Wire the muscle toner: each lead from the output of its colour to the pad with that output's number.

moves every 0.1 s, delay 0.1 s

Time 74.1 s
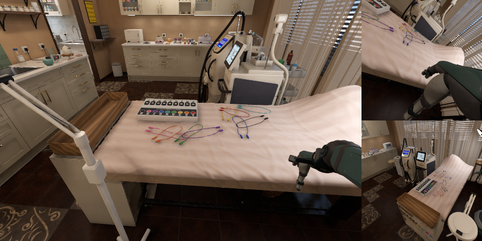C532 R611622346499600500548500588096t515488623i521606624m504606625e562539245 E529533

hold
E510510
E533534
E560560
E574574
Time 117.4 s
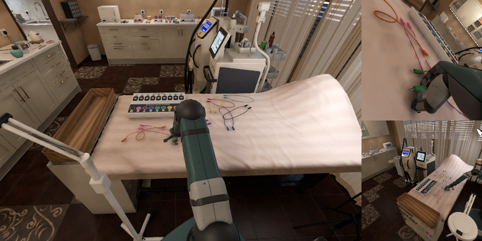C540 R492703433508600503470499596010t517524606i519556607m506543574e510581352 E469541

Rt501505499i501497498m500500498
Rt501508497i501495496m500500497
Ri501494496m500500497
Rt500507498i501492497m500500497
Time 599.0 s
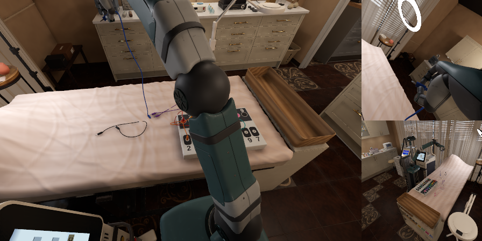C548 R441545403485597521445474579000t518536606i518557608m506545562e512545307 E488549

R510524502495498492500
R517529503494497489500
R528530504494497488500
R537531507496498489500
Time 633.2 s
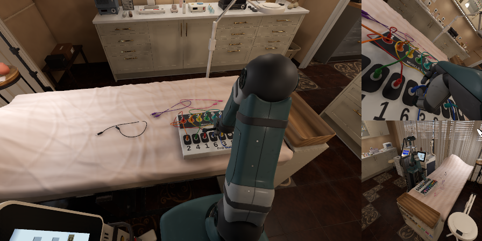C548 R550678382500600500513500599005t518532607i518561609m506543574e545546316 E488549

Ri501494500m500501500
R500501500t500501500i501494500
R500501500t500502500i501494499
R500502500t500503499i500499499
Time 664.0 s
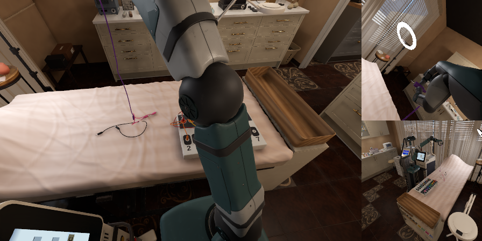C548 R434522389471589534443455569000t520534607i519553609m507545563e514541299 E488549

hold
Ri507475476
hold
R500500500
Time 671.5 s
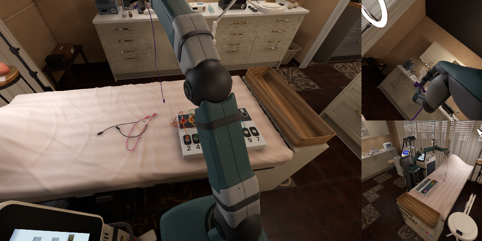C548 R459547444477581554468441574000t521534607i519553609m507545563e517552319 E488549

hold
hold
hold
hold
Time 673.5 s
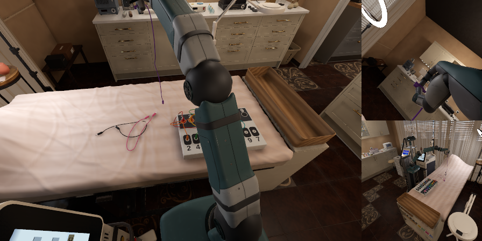C548 R459547444477581554468441574000t521534607i519553609m507545563e517551319 E488549

R505516500495500495500
R509523500493500493500
R514526499491500492500
R523526498489500490500
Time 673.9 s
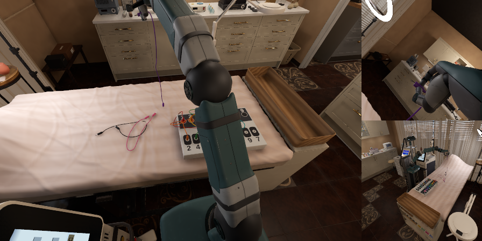C548 R463556444484588546463452580000t521534607i519553609m507545563e517552320 E488549

R532526499487501488500
R538527499488500487500
R541528498489500487500
R542528497490499488500
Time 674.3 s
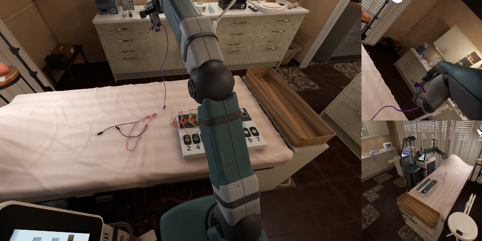C548 R477567442499595532457471586000t521534607i519553609m507545563e519554323 E488549

R542529498491498488500
R540532499493497488500
R538534498495496489500
R537537497498495490500
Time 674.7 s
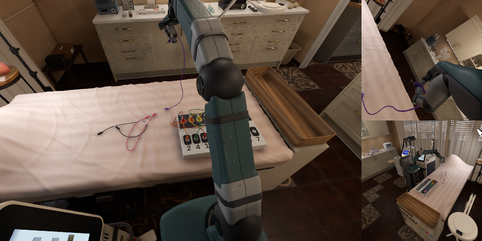C548 R494580441516597521451489586000t521534607i519553609m507545563e524553323 E488549

R535539498499495491500
R533541499500496492500
R530542499502496492500
R530543498503496493500
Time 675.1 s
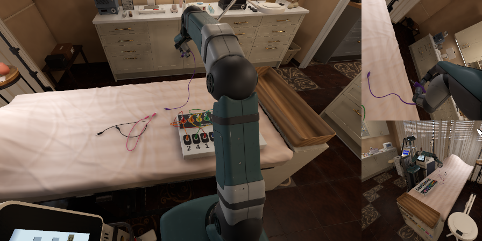C548 R509597440527594522444497583000t521534607i519553609m507545563e529549320 E488549

R531542497503497493500
R532541498503498493500
R533540498503498494500
R534538498503499494500
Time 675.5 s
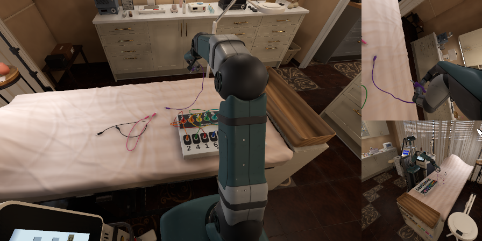C548 R523616440535589528441499580000t521534607i519553609m507545563e533547318 E488549

R537537498503500494500
R539536498503501494500
R540533498503501495500
R542531498504502495500
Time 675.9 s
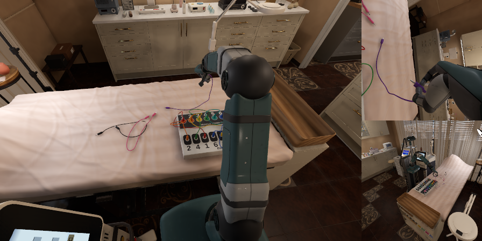C548 R539631439543585532441500580000t521534607i519553609m507545563e537549320 E488549

R542531498504502495500
R542531498503503495500
R543531498503503495500
R543531497504503494500
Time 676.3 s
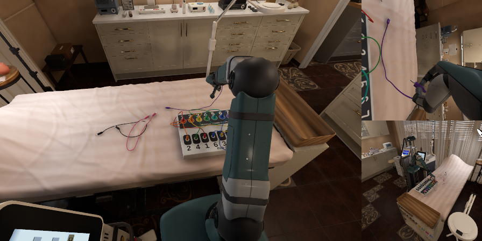C548 R557645438550580534444500583000t521534607i519553609m507545563e542552324 E488549

R543531496504503494500
R542531494503503494500
R540532490504503494500
R533531481504502494500
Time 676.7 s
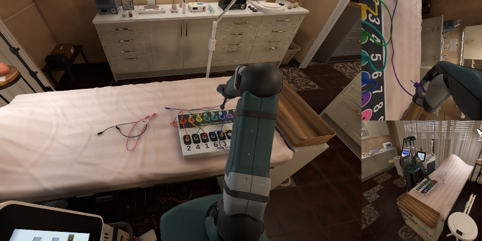C548 R575658437558573536447500585000t521534607i519553609m507545563e549558329 E488549

R526529473504501494500
R516524471503501494500
R508522474502500495500
R504519483
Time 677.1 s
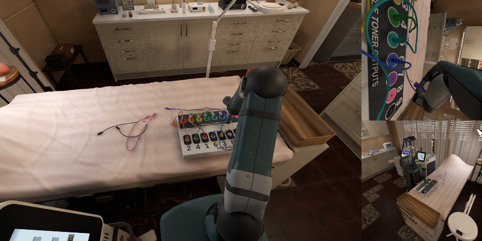C548 R584670426565566539449500586000t521534607i519553609m507545563e554561331 E488549

R503516492501500499500
R501510497
R500504499500500500500
hold
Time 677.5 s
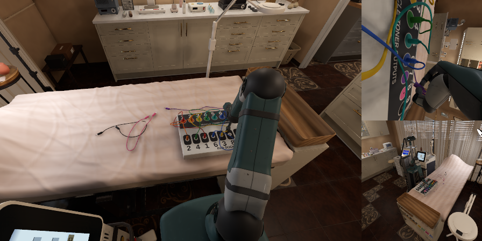C548 R585675422566564539449500586001t521534607i519553609m507545563e555564333 E488549

hold
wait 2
R501506503
R502512506
R502513507
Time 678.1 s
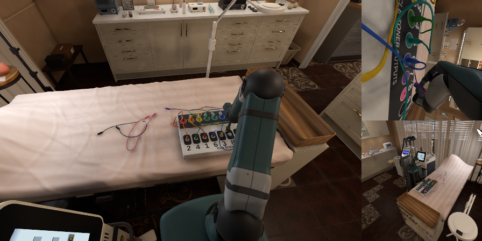C548 R585677423566564539449500586001t521534607i519553609m507545563e556564334 E488549

R502510507
R501508505
R501505505
hold
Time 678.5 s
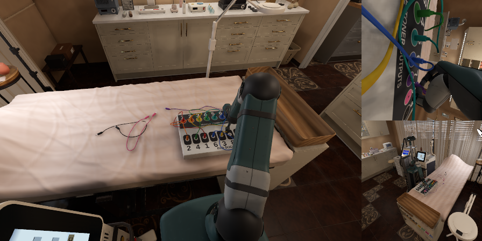C548 R586681426566564539449500586000t520534607i519553609m507545563e556569337 E488549

hold
R500501500
hold
hold
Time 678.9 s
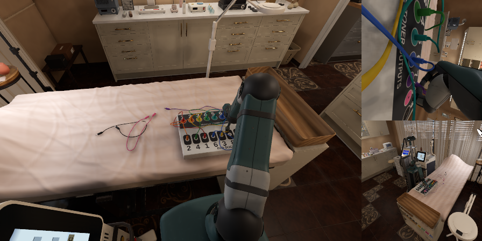C548 R586681427566564539449500586000t520534607i519553609m507545563e557569338 E488549

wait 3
R501500500
R500500499
R500501499500500501500
R500502499
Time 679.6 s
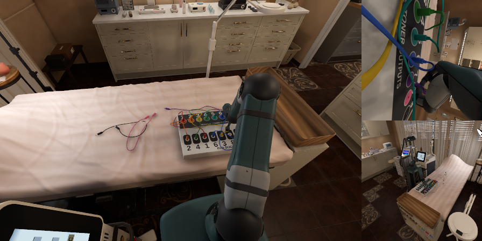C548 R586681426566564539449500586001t520534607i519553609m507545563e557569337 E488549

R500503499500500500500
R499504499
R499504499
hold
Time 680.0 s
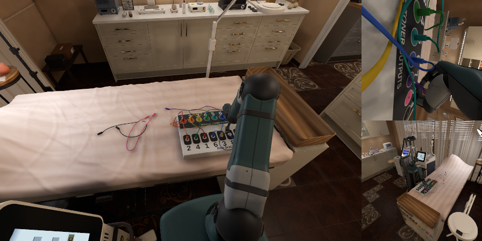C548 R586681426566565539449500586000t520534607i519553609m507545563e557570338 E488549

hold
hold
R500505500
R499506500t499518490i506477479
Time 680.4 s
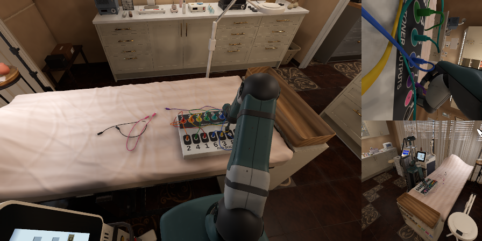C548 R586682427566565539449500586000t519534607i519553609m507545563e556570338 E488549

R498504500500500501500t498514493i505480483m500500499
R497501498499500502500t498509496i504483486
R496500497498500502500t499507497i504485488
R496500496498501502500t499505497i503486489
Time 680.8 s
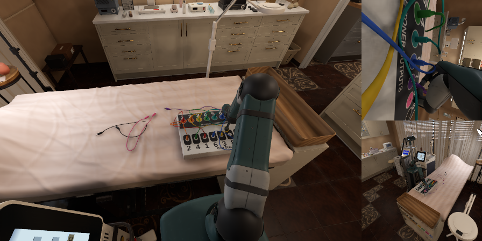C548 R585682426565566538449500586001t518533607i519553609m507545562e556570338 E488549

R496500496499501502500i503488491m500500501
R495500496499501502500t499504497i502489492
R495500496498501503500
R495500496498501503500t500504497i502490493
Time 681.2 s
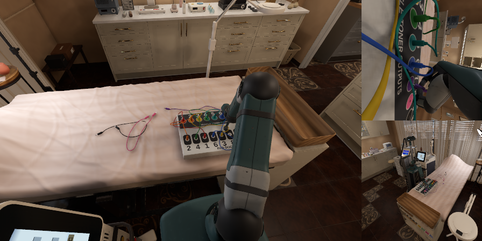C548 R583682425563569536450499587002t518533608i519553609m507545562e555568337 E488549

hold
Rt501503497
hold
Ri502490493
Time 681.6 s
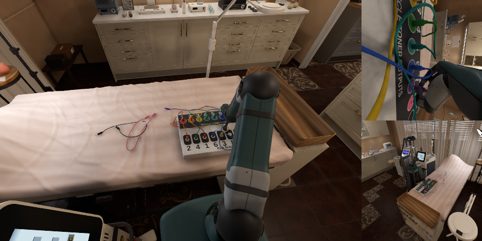C548 R582682424561571535451500587002t517532608i519553610m507545563e555567336 E488549

Ri502491494
R499500500t501505497i502489493m500499501
R497501499t501511494i503485489m500499502
R496502497500499500500t502517490i502480484
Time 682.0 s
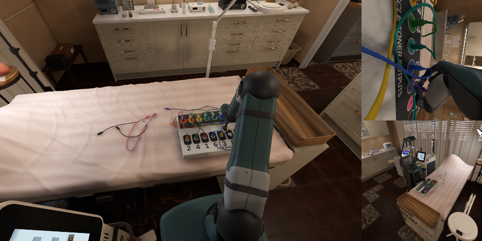C548 R582682424561571535451500587002t518532608i521553610m507545563e555567336 E488549

R497503498t503518489i503480483m499500500
R499504499t502518488i504480485m500501499
R499505500
R499505500
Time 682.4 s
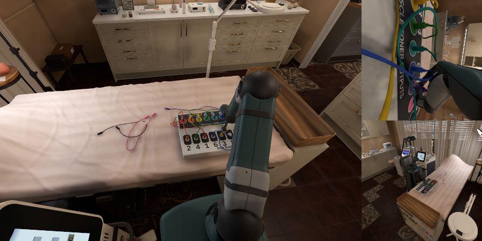C548 R581683424561571535451500587002t518532608i519553610m506545564e555568337 E488549

hold
R500504500
hold
hold
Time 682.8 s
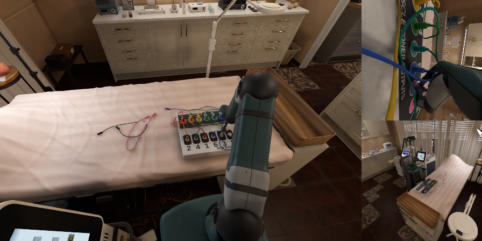C548 R581683424561571535450499587002t517532608i519554610m507545563e555568337 E488549

R500502500t502518489m500500499
R499501500t502514492i503486489m500499502
R499500500t501505496i501500495m500499506
R500499500t500498498i499509497m500498509
R501497500498503504500t500497499i498511498m500499508
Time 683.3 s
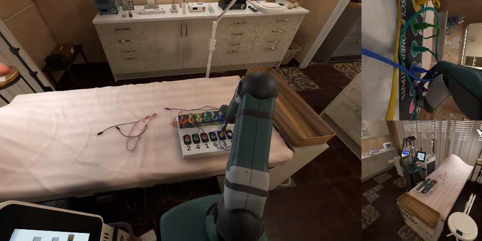C548 R580683424561571535450500587001t517533608i519554609m507544565e554568337 E488549

R503494501496506509500t500496500i498510500m499500506
R504492501494509511500t500498500i499504501m499500502
R504492500494510513500m500500501
R504493500495511513500i500499500m500500501
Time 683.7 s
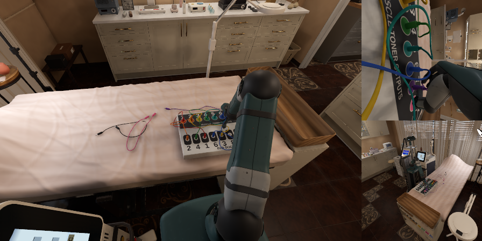C548 R581682423556579526457500590010t517530607i517565607m506543574e555566335 E488549

R504494500495512513500
R503495501496512513500
R502497501496512513500
R501498500497513512500
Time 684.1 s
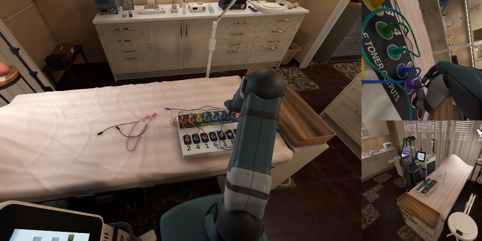C548 R582679423542590512474500597010t518529606i518565608m506543574e556564334 E488549

R501499500498513512500
R501499500499514512500m500501500
R501499500499514512500
R501499500500514511500
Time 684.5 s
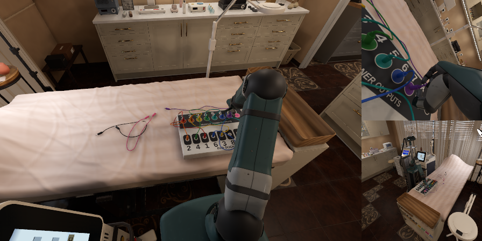C548 R582679423526596502494500600010t518529606i518565608m506543574e557564334 E488549

R501500499501514511500
R500500499501514510500
R500500500501514510500
R500499500502512508500
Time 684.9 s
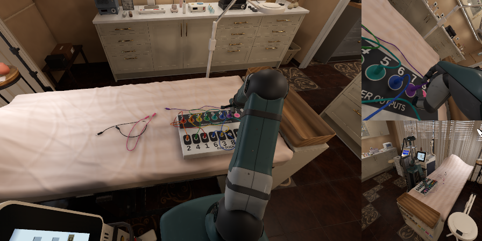C548 R582679422510599498515500599010t518529606i518565608m506544574e558564334 E488549

R500500500502509506500
R500500500501505504500m500500501
hold
hold
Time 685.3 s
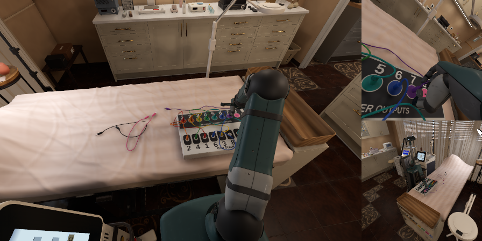C548 R581679422500600500529500596010t518529606i518565608m506544574e558564333 E488549

R501500499500500500500t500505500i501495500
R502500499m500500499
Ri500495500
Ri500495500
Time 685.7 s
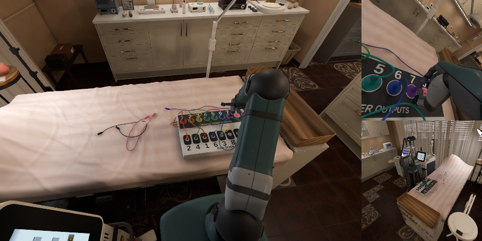C548 R582679422500600500529500596004t518533606i518561608m506544574e558564333 E488549

R500501500t500501500i500495500
Rt500501500i501495500
R500502500t500502500i501495500m500500501
R499503500t500503500i501495500
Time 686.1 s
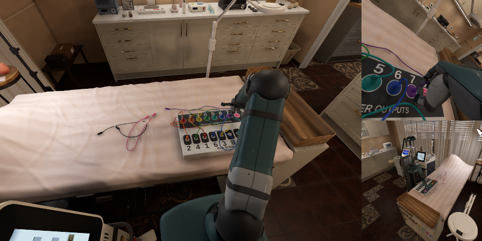C548 R582679422500600500529500596000t518535606i519556608m506544574e558565333 E488549

R499504500t500503500i500495499
R499505500t500498500i500495499
R500506500t501503498i501496497
R500507500t501504498i501496498m500500498
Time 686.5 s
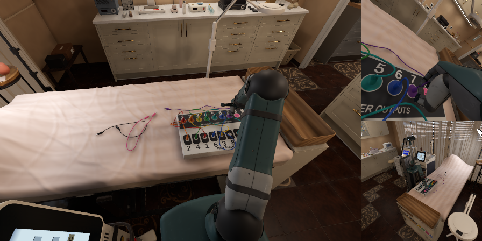C548 R582680422500600500529500596000t517535606i519552608m506543574e558565334 E488549

R500508499t501506498i501496497m500500497
R499508499500500500500i501495497
R499509499t501507497i501494497m500500498
R500510498m500500498
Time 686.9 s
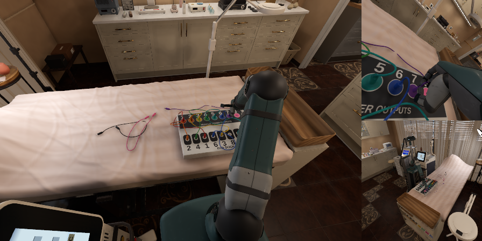C548 R582681423500600500529500596000t517535606i520553607m506544571e559566335 E488549

hold
Rt501508497i501492497
hold
Rt501509496i501491496m500500499
hold
R500504499t500502500i499498499m500500501
R500502500500500500500t498489505i497514504m500500503
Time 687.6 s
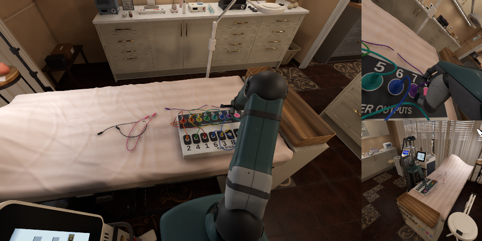C548 R582682423500600501530499596000t518535606i521553607m506544569e559566335 E488549

R500501500t497481505i496526505m500500505
R500501499t497479505i496528504m500499504
Rt499486502i497517501m500500503
R500499500t500493500
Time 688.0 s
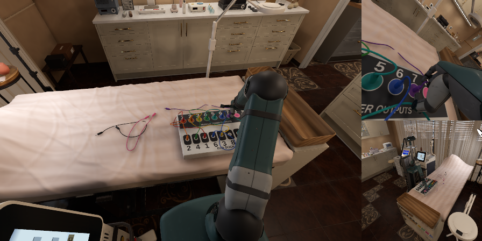C548 R582682422500600500530500596025t515519611i517575612m506544574e559566335 E488549

hold
R500499500
R500499500
hold
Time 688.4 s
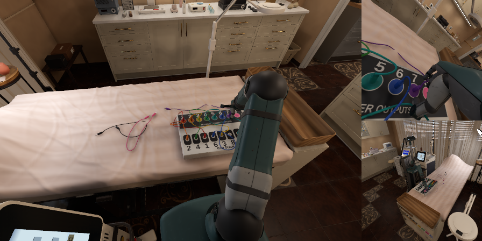C548 R582682422500600501529499596035t515513611i515581612m506544575e559566334 E488549

R500499500
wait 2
Rm500500499
R500499500
R500497500
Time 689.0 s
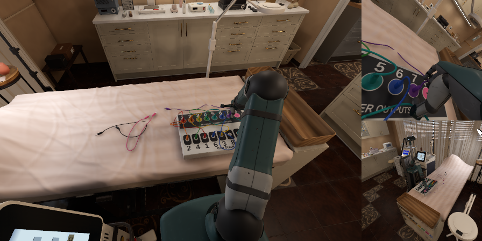C548 R582681422500600501529499596035t515512611i515581612m506544575e558566334 E488549

R500495500
R500493500
R500490500
R500485500
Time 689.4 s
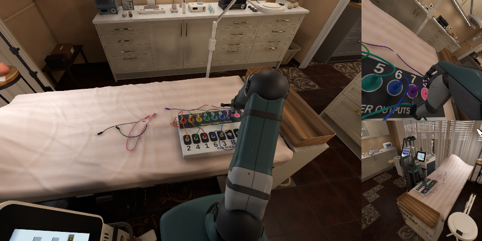C548 R582679422500600501529499596035t515512611i515582612m506544574e558565333 E488549

R500479500
R499475500
R495476501500501501500
R488479503501502503500
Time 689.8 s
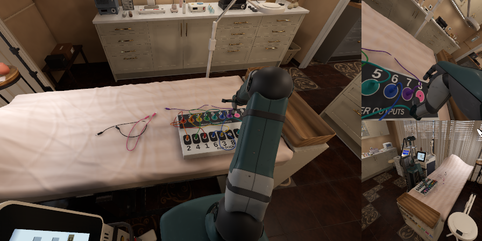C548 R582671422500600501529499596035t515512611i515582612m506544574e557560330 E488549

R475485506501501504500
R462491508501499504500
R454495510501498504500
R450498511501497505500
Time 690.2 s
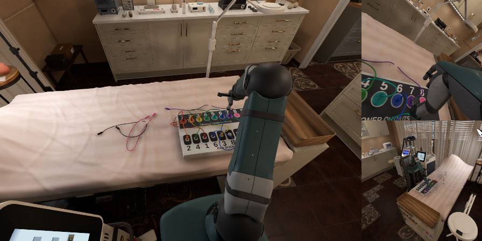C548 R571664425495600502530499595035t515512611i515582612m506544574e553557328 E488549

R448500512501497505500
R449501512501497504500
R449500511501497504500
R448500511502497504500
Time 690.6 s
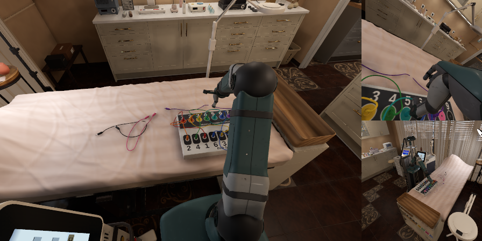C548 R550664429488599503526500597035t515512611i515582612m506544574e545557330 E488549

R448500511501497504500
R448500512501497505500
R448500511501497505500
R448500511501497504500
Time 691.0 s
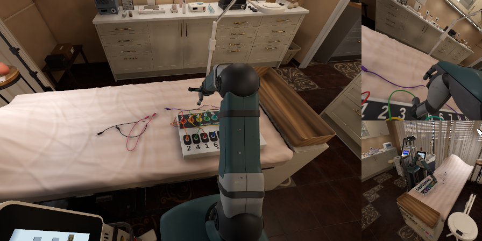C548 R528664434482598504521500598035t515512611i515582612m506544574e537560333 E488549

R448500511501497504500
R448500511501497505500
R449500511501498505500
R450502511501498505500
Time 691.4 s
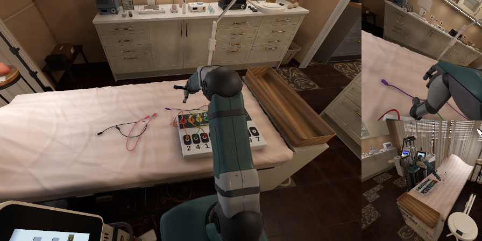C548 R506664439475597504517500599035t515512611i515582612m506544574e528565335 E488549

R453511510501498504500
R458522508501498504500
R470535506501499503500
R482544504501500502500
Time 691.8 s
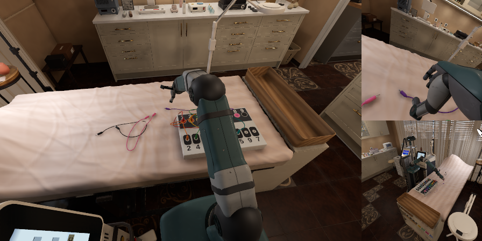C548 R484670444469595504513500599035t515512611i515582612m506544574e519576341 E488549

R490545502501500502500
R492540501
R494530501
R497522500
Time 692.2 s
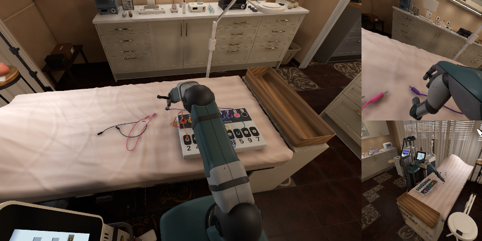C548 R479687445467594504513500599035t515512611i515582612m506544574e516586345 E488549

R499511500
R500503500500501501500
hold
R501500500500500500500
